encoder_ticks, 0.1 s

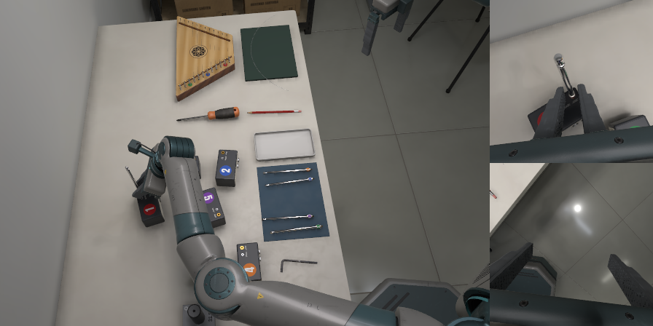R joints 98 38 -83 70 -88 103 -148, 721 -333 213, 0 0 -100, 0 -100 0, 128. L joints 82 37 -83 62 51 -77 -107, 858 460 74, 40 39 -83, 70 -72 1, 23. Torso joints 628. Camera 228 550 1126, 41 -30 -86, -64 -77 -4
3163,2486,1103,2847,1044,3222,368,128,2985,2469,1107,2753,2629,1167,830,23,628

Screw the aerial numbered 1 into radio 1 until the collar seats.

3163,2487,1103,2849,1044,3223,369,128,2998,2340,1107,2551,2592,1058,999,23,628
